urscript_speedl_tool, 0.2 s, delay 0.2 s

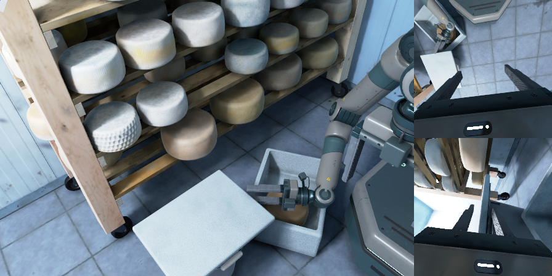R 87 983 745, -99 0 11, 0 100 0, 53. L 287 517 374, 0 100 0, 63 0 -78, 128. Camera 1271, -5 68 73, 100 7 0

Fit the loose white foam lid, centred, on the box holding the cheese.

speedl(in_tool([0.001, 0.001, 0.003, 0.00, 0.00, 0.00]), a=5) # right
rq_move(149) # right
speedl(in_tool([0.000, 0.000, 0.000, 0.00, 0.00, 0.00]), a=5) # left
rq_move(0) # left
